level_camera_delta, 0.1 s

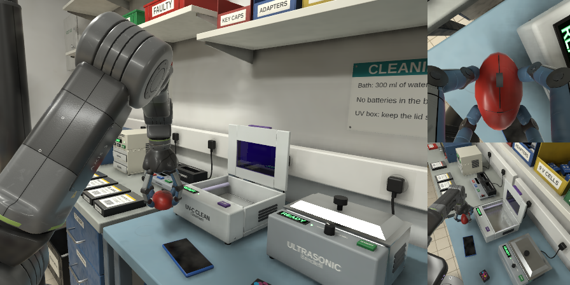R -142 293 769, 2 100 9, 84 3 -55, 68, tips 0 -42 146, 41 1 146, 2 42 146, -42 -1 146. Camera 385, 0 17 99, 100 -2 0

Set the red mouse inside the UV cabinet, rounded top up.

R519449508500495500485t500513497i483495495m496481495r518505495
